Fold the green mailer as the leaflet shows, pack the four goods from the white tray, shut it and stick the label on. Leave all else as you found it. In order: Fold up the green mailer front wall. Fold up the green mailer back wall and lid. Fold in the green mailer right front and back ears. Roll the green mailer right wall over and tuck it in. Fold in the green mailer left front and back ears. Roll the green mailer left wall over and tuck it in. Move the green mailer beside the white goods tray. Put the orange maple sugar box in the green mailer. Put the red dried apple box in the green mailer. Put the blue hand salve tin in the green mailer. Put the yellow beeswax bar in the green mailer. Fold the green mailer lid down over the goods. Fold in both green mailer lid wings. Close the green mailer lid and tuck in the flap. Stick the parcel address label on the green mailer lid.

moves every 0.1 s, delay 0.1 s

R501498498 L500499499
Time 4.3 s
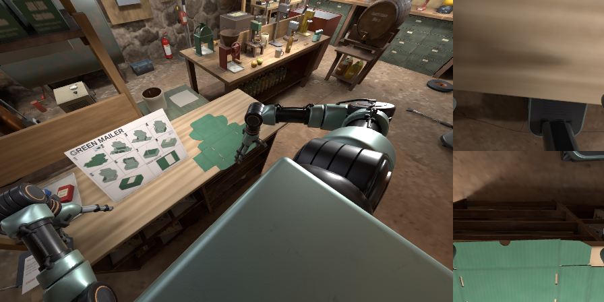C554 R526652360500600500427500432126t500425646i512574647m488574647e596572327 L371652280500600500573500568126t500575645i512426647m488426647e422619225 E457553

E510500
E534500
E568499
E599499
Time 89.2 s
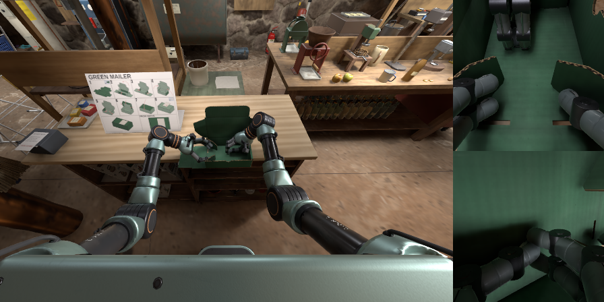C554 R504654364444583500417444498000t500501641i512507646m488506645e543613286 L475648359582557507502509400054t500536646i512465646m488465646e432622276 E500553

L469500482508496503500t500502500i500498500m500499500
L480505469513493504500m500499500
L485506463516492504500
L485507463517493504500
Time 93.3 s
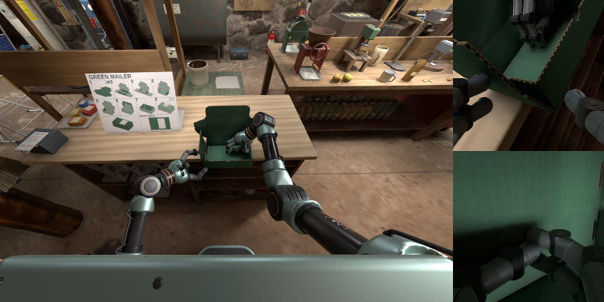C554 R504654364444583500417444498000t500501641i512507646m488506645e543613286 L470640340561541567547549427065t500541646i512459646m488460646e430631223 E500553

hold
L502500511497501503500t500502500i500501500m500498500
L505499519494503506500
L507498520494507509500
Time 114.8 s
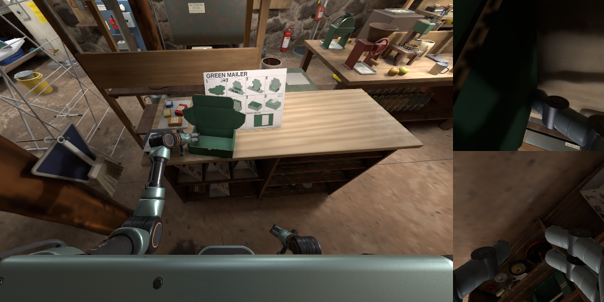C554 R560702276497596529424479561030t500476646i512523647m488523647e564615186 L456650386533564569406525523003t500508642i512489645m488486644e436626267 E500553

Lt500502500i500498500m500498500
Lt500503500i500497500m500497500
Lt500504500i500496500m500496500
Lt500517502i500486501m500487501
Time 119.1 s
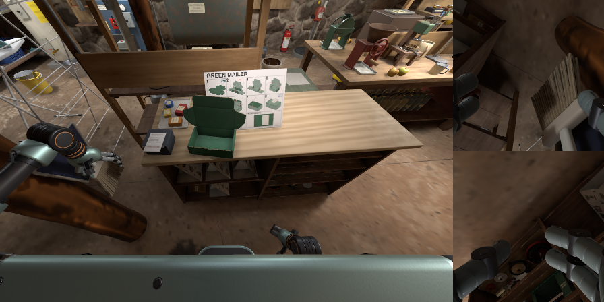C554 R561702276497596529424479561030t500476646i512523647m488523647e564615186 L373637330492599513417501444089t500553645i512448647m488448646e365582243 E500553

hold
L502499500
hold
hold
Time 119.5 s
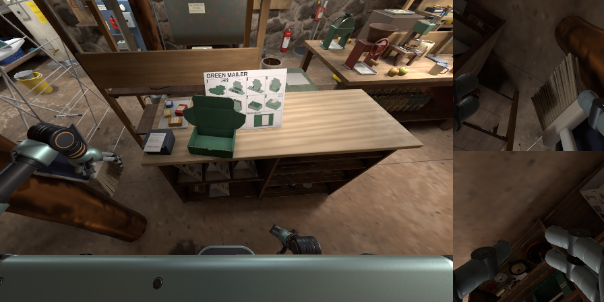C554 R561702276497596529424479561030t500476646i512523647m488523647e564615186 L373637330492599513417501445089t500553645i512448647m488448646e365583244 E500553

hold
R501498499 L501497500
R501493499e500494500 L501492500e501496501
R501486500e500486500 L501485499e501488500
R501479500e500480500 L501478499e500480500
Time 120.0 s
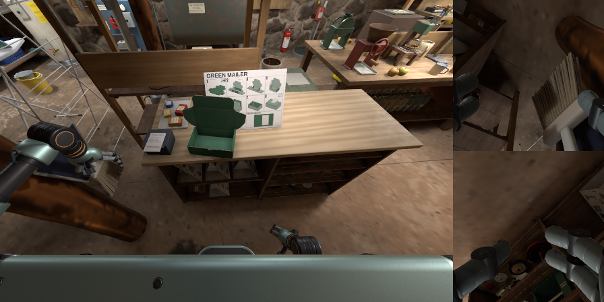C554 R561702276497596529424479561030t500476646i512523647m488523647e565614186 L373637330492599513417501445089t500553645i512448647m488448646e366583244 E500553

R500474499e500478499 L501474499e499475500
R500474499e500478499 L501473499e499475500
R501477500e500478500 L501475499e500477500
R501478500e500478500 L501477499e500478500
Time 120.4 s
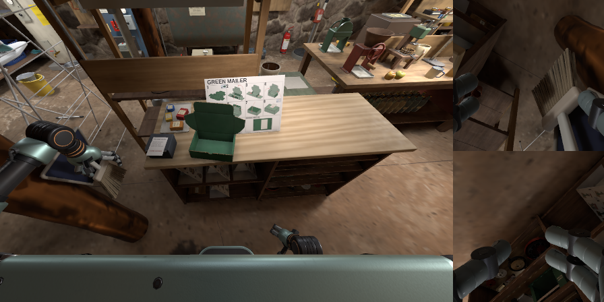C554 R561700276497596529424479561030t500476646i512523647m488523647e565613185 L373636330492599513417501445089t500553645i512448647m488448646e365581244 E500553

R501478500e500478500 L501478499e500479500
R501478499e500478500 L501478499e500479500
R501478499e500479500 L501477499e500479500
R500478499e500479500 L500477499e500479500
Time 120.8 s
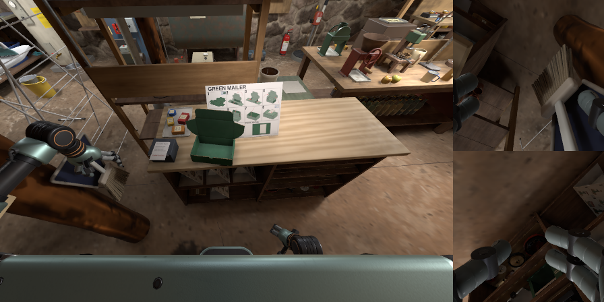C554 R561700276497596529424479561030t500476646i512523647m488523647e565614185 L374636330492599513417501445089t500553645i512448647m488448646e365581244 E500553

R500480500e499480500 L501478499e500480500
R501480500e500479501 L501478499e500480500
R501480500e500479501 L501479499e501480500
R501482499e499479501 L501482499e502483500
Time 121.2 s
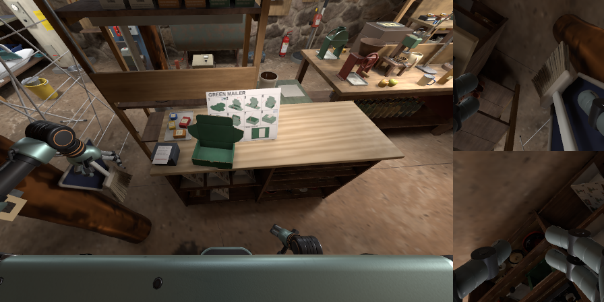C554 R561700276497596529424479561030t500476646i512523647m488523647e565614186 L374636330492599513417501445089t500553645i512448647m488448646e365581244 E500553

R501489499e499485501 L501488499e503489500
hold
hold
hold
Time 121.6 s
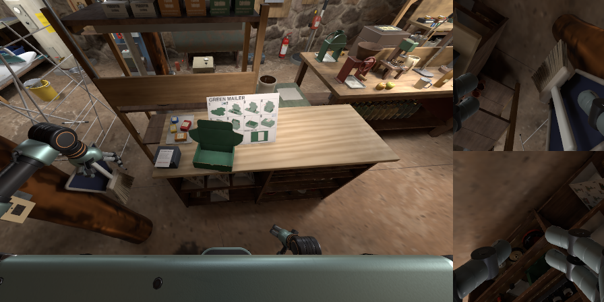C554 R561702276497596529424479561030t500476646i512523647m488523647e564615186 L373638330492599513417501445089t500553645i512448647m488448646e366584244 E500553

hold
hold
B502501498
B508503489
B518507474
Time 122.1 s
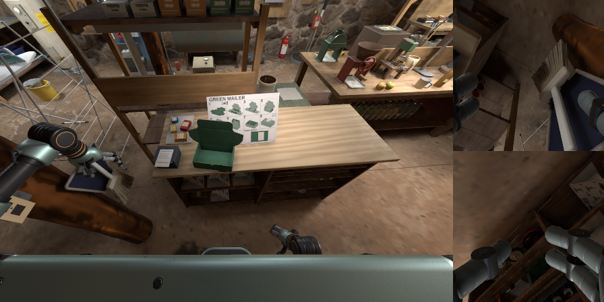C554 R561702276497596529424479561030t500476646i512523647m488523647e564615186 L373637330492599513417501445089t500553645i512448647m488448646e366584244 E500553

B528512458
B537515446
B545518435
B551519428
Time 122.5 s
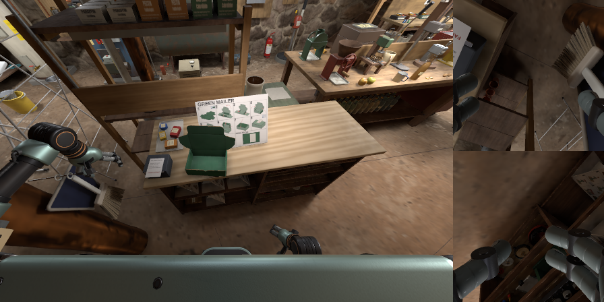C554 R561702277497595530424479561030t500476646i512523647m488523647e564615188 L373637331492599514417501445089t500553645i512448647m488448646e365584246 E500553

B553520425
B552519425
B547517431
B543516437
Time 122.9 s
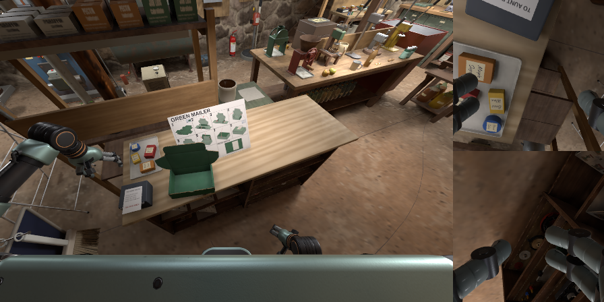C554 R561702276497596529424479561030t500476646i512523647m488523647e564615187 L374638330492599513417501445089t500553645i512448647m488448646e366584250 E500553

B535514448
B526511462
B515506478
hold
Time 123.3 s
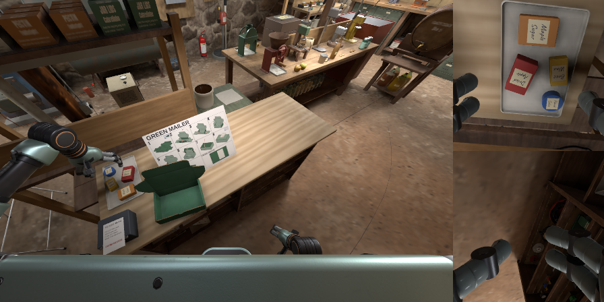C554 R561702275497596529424479561030t500476646i512523647m488523647e565615184 L374638329492599513417500445089t500553645i512448647m488448646e366583242 E500553

R501499497
hold
hold
hold
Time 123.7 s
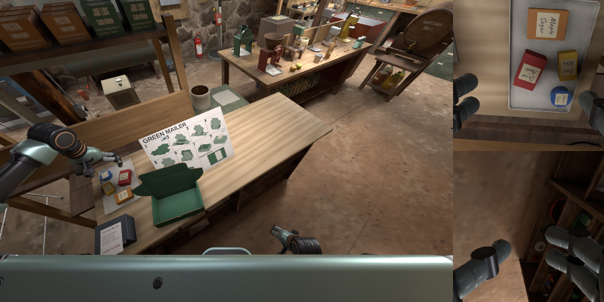C554 R561702276497596529424479561030t500476646i512523647m488523647e564615186 L374637330492599514417501445089t500553645i512448647m488448646e365583244 E500553

hold
hold
hold
hold
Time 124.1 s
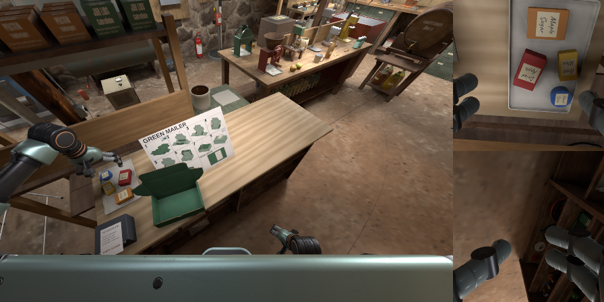C554 R561702276497596529424479561030t500476646i512523647m488523647e565615186 L373637330492599513417501445089t500553645i512448647m488448646e366583243 E500553

L500518490
L498539483
L497549478
L497547478
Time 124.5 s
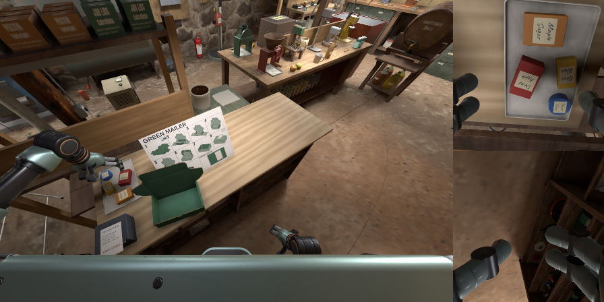C554 R561702276497596529424479561030t500476646i512523647m488523647e564615186 L373643328492599513417501445089t500553645i512448647m488448646e365583241 E500553

L498547478500500501500
L498544480
L500527487
L500510494
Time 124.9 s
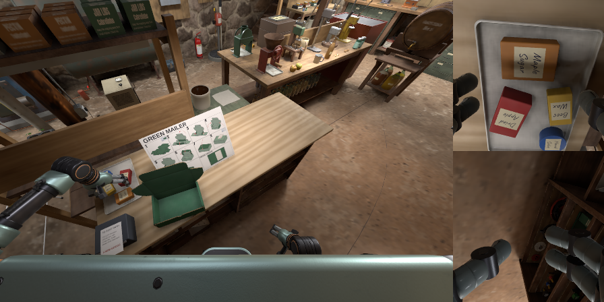C554 R561702276497596529424479561030t500476646i512523647m488523647e565615186 L372663319491599513417500445089t500553645i512448647m488448646e368589234 E500553

hold
hold
L502511502
L503524503500499500500
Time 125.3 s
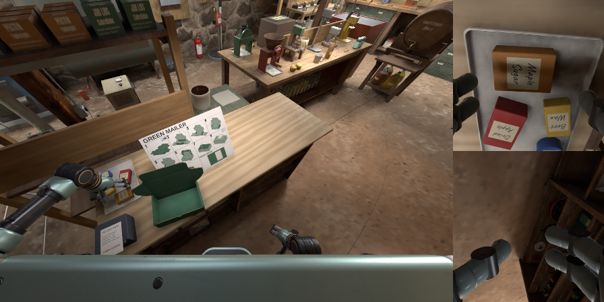C554 R561702276497596529424479561030t500476646i512523647m488523647e564615186 L371668317491599513417500445089t500553645i512448647m488448646e369590232 E500553

L503530503
L501526503
L500521502
L500515501
